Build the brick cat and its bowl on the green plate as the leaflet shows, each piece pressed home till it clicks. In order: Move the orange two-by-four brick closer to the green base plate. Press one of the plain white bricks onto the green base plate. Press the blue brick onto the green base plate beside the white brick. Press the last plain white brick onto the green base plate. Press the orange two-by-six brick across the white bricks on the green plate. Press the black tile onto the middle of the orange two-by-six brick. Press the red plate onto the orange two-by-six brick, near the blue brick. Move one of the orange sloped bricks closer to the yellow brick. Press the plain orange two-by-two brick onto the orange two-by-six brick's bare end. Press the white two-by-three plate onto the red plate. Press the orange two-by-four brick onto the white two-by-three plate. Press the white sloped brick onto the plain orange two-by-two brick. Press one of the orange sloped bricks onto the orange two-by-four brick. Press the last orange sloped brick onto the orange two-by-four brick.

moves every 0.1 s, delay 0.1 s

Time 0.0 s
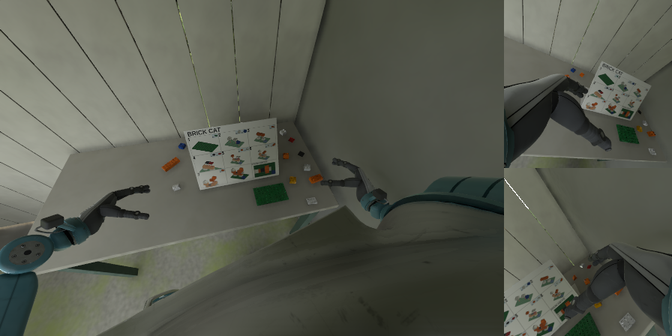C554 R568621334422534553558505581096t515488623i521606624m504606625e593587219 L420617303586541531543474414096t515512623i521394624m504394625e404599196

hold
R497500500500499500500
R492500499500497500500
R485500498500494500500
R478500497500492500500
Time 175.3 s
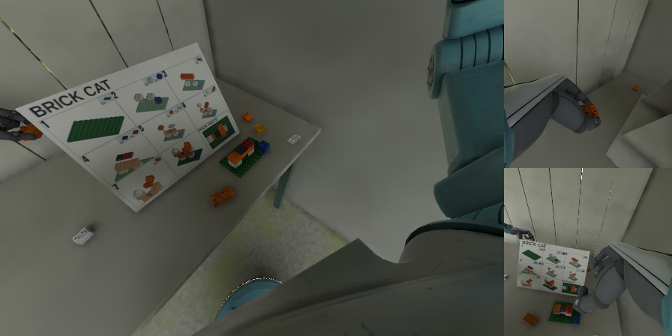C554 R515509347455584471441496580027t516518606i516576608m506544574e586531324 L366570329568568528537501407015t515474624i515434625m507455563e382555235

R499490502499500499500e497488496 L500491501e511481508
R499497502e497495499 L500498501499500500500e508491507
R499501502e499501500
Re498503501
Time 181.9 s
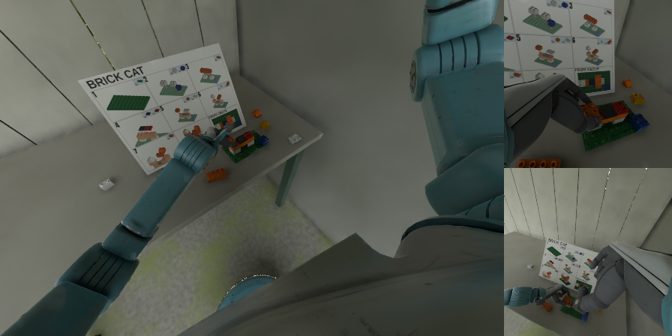C554 R513512351456585470441497580027t516518606i516576608m506544574e582533326 L481605354557570542563495423015t517474624i517434625m507455563e432590255

L500502501
L500502501
L499502501
hold
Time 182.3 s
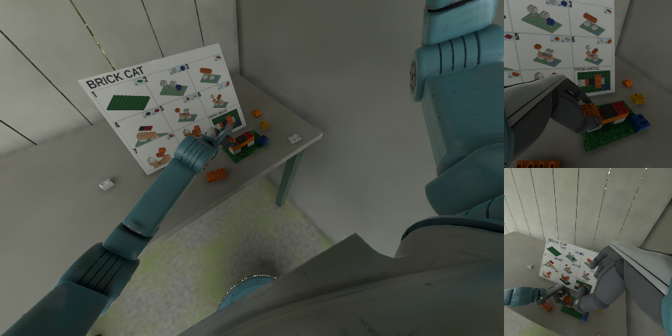C554 R513512351456585470441497580027t516518606i516576608m506544574e582533326 L481606355557570542563495423015t517474624i517434625m507455563e432590255

L500501501
L500502501
L500503500
L500505499499500501500
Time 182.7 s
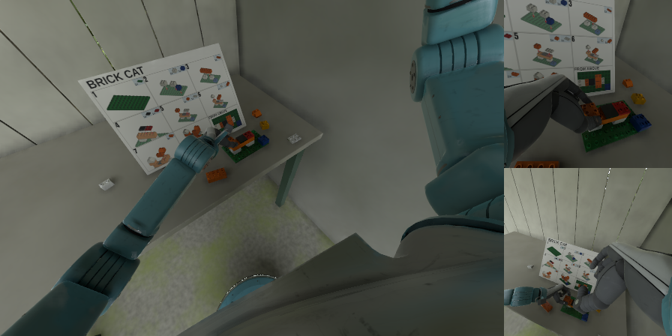C554 R513512351456585470441497580027t516518606i516576608m506544574e582533326 L481607355557570542563495423015t517474624i517434625m507455563e432590255

L500507498
L501507498
L500507499498500500500
L500507499
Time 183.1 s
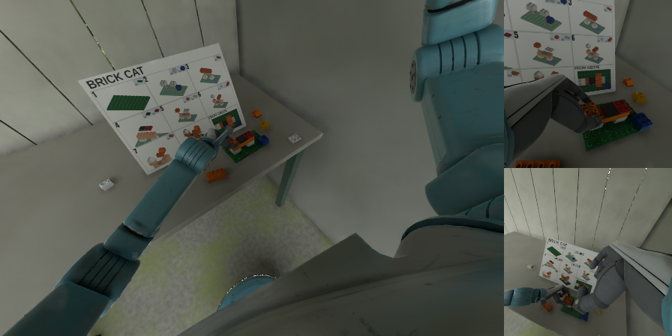C554 R513512351456585470441497580027t516518606i516576608m506544574e582534326 L481607355557570542563495423015t518474624i518434625m507455563e432591255

L500506499
L500503499500500500500
L501499499
hold
hold
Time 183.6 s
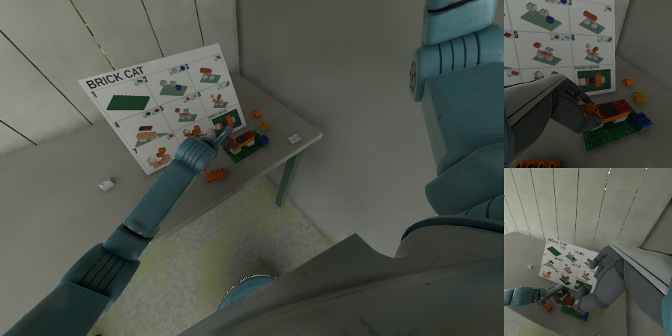C554 R513512351456585470441497580027t516518606i516576608m506544574e582533326 L481607355557570542563495423015t518474624i518434625m507455563e432591255

L500500500
hold
Lt502474492i502526490
L500503500499500501500t503464485i504535483e497497502
L500507500498500502500t504462484i506536482e496494505
L500509500496499503500t505461483i507537482e497493507
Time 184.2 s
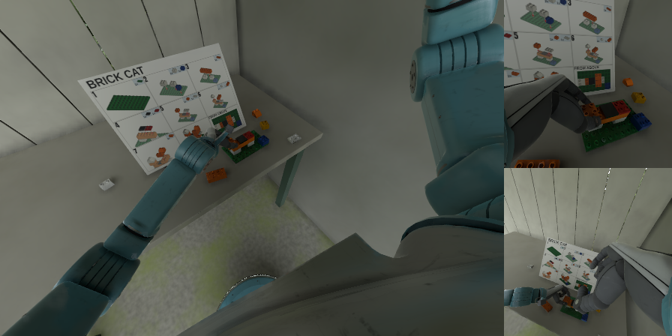C554 R513512351456585470441497580027t516518606i516576608m506544574e582533326 L481607355557571542563495423015t516474624i515434625m507455563e432590255

L500511500495499504500e499493507
L500512500e500496504
L500514500
L499516500498500499500t503460483
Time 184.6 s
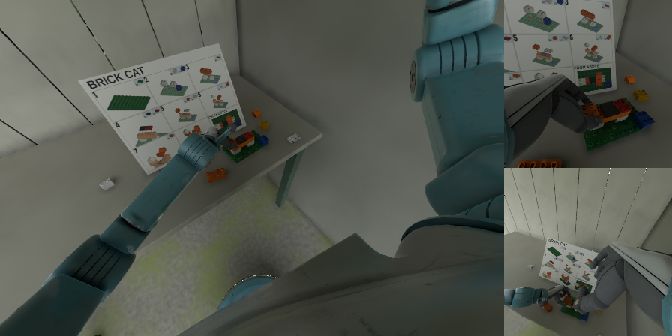C554 R513512351456585470441497580027t516518606i516576608m506544574e582534327 L481608355554574540564495423014t517474624i516435625m507455563e430587258

L499517500499500498500
L500517500499499498500
L500517500499499499500
hold
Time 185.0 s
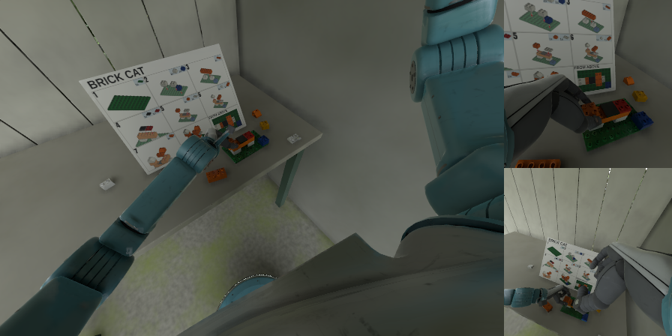C554 R513512351456585470441497580027t516518606i516576608m506544574e582534327 L481608356556572542563495423014t517475624i517435625m507455563e430588257

L500515500
L500514501
L501512501
L501510501
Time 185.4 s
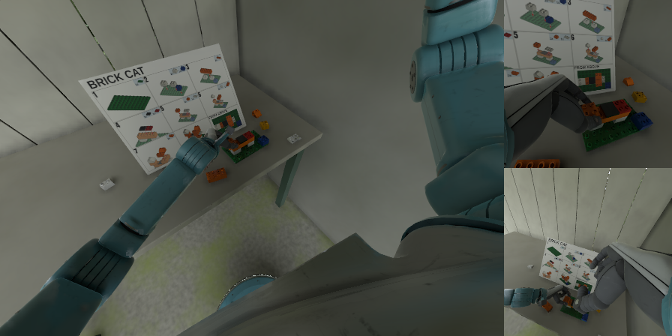C554 R513512351456585470441497580027t516518606i516576608m506544574e582534327 L481608355557571542563496423014t517475624i517435625m507455563e430589257

L501509501
L501508501
hold
hold
R502506502 L500504500t501478494i502520493
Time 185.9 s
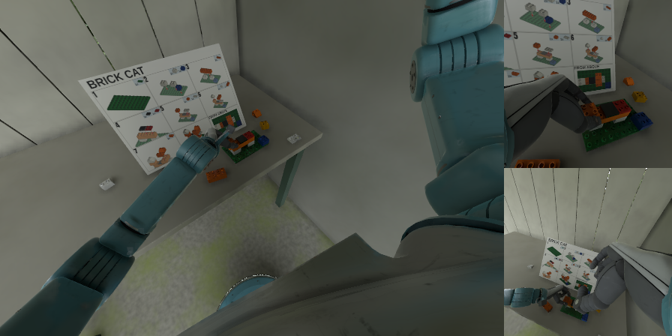C554 R513512351456585470441497580027t516518606i516576608m506544574e582534327 L481607355556571542563495423014t516475624i516435625m507455563e430588257

R503513504500500499500 L500501500500500500500t501500500i500501500
R506521506501500498500 L500501500t500501500i500499500
R508528506 Lt501501500i501498500
R511537507501499498500 Lt500501500i500498500
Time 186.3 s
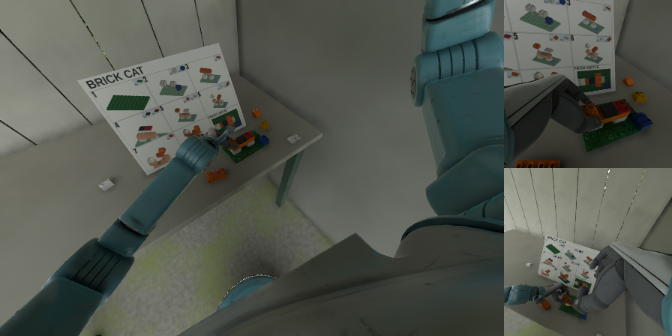C554 R515516352457585471441497580027t516518606i516576608m506544574e585536325 L481607355556571542563495423018t516477625i516434625m507455563e430588256

R513544509502499497500 Lt500502500i500498500
R514548510502499497500 Lt500509499i500491500m500501504
R514550511502500497500 L500499500t499511499i499487500m500501506
R514550511502500496500 L499494500t499508500i499490500m500500506
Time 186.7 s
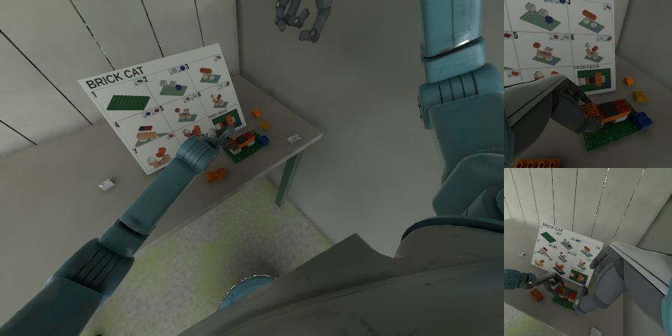C554 R520534356460587473439497580027t516518606i516576608m506544574e594546320 L481608355556571542563495423022t516480624i516430625m507455563e430589256

R514550510503499495500 L498489500500499500500t499503500m500500506
R514550510503499494500 L491484497500498500500m500500505
R514551510504499494500 L483481494500497500500m500501504
R514551510504499495500 L471482489500495500500m500500503e479498494
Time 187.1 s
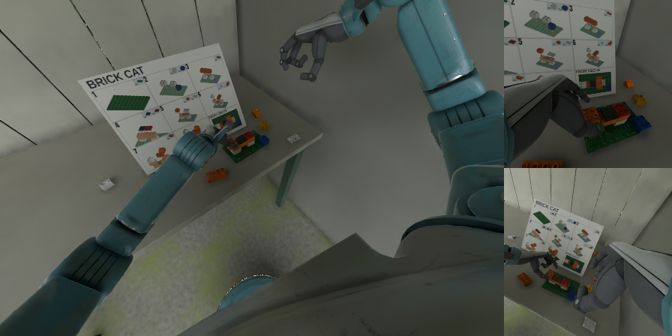C554 R525553360465590475439498579027t516518606i516576608m506544574e602553313 L481604355556571542564495423035t516488624i515420625m507456571e429588257

R514551510503499495500 L462485486500494500500e473500489
R514550510503499495500 L456488484500492500500e473502484
R513550510503499495500 L453491482500490500500e475503481
R514550510503500496500 L452494481500488501500e476503480
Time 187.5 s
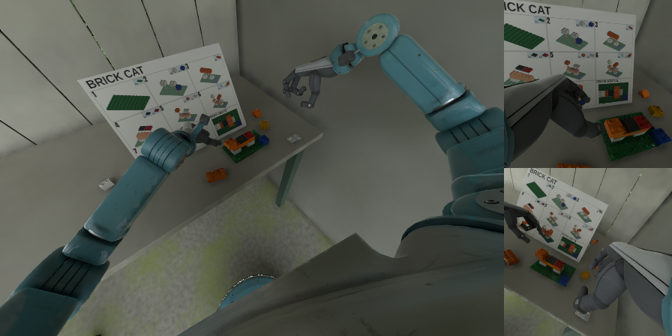C554 R533578365473594480437499578027t516518606i516576608m506544574e608557307 L465596349551571547571495430034t515487624i515420625m507456574e419588252

R513550510502500496500 L452496482500488501500e478503480
R512548509502500496500e502508494 L452497482500488501500e479502479
R511544508502499497500 L452497482500488500500e480501478
R511538507502499497500 L452498482500487500500e481500478
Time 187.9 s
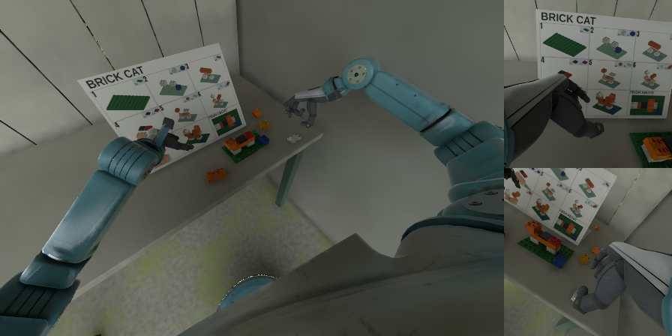C554 R538599369479596483437500577027t516518606i516576608m506544574e609562304 L443594341541572556582496444034t515487624i515420625m507456574e409589243

R509534506502500498500 L453499482500487501500e482499478
R506528505 L452499482500488501500e483499478
R505522503501500499500 L452500482500488501500e484498478
R503516502 L452501482500487501500e485497478
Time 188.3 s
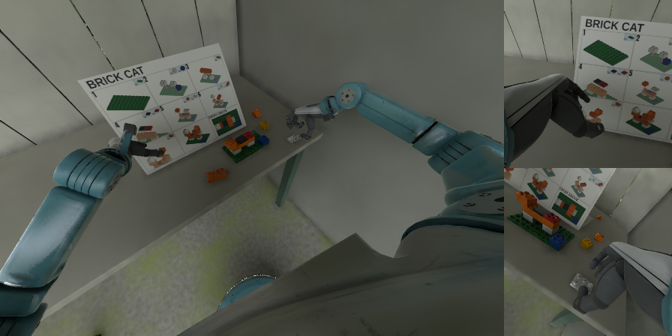C554 R542614372482597485436500577027t516518606i516576608m506544574e608566302 L422593333530572563591497460034t515487624i515420625m507456574e401589233

R501512501500500499500 L453502483500487500500e486496479
L456503484500489500500
R500502500 L459503485500490501500
L465503487500491501500
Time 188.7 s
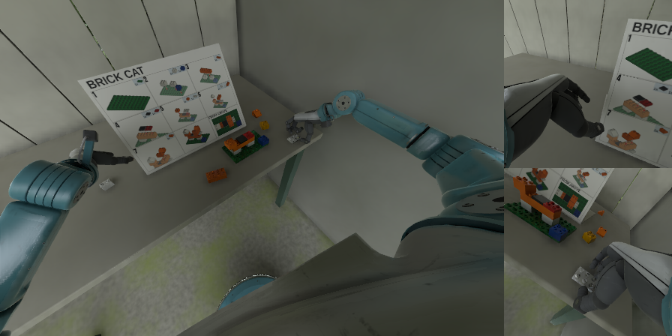C554 R543619373483597485436500577027t516518606i516576608m506544574e607568302 L402594326518572567597497477034t515487624i515420625m507456574e395587224

L470504489500492501500
L475505491500494500500
L480506492500496500500e494497490
L487507495500497500500e495497492
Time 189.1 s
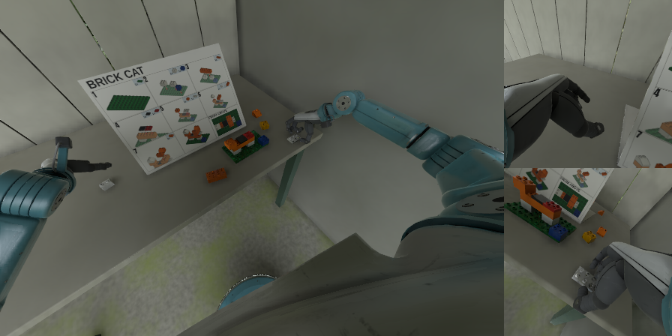C554 R543619373483597485436500577027t516518606i516576608m506544574e607568302 L388595321510572569599498488034t515487624i515420625m507456574e392587218

L493507498
L497504499
hold
hold
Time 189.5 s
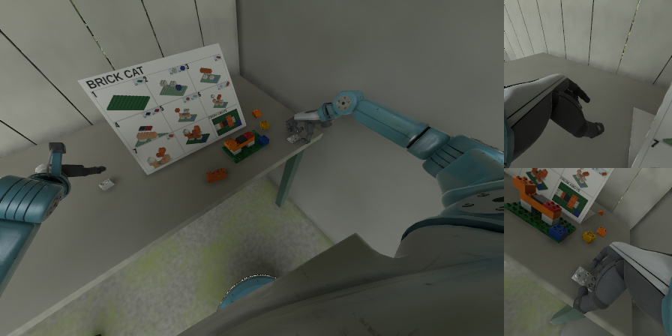C554 R543619373483597485436500577027t516518606i516576608m506544574e607568302 L384598320508572569600498490034t515487624i515420625m507456574e391586216

hold
R497501500500502500500
R495503500501505500500
R495507500501505500500
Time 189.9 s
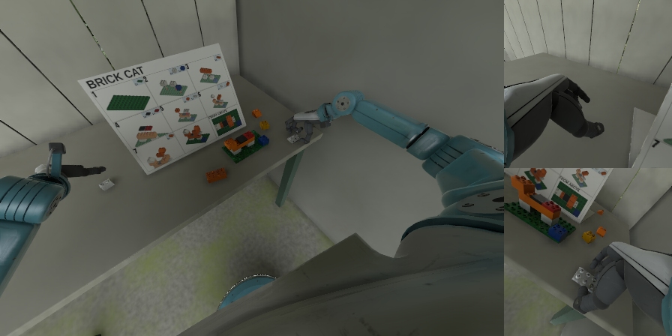C554 R542619373482597486438500578027t516518606i516576608m506544574e607568302 L384598320508572569600498490034t515487624i515420625m507456574e391586216

R496510500500504500500
R497509500
R499507500500501500500
hold
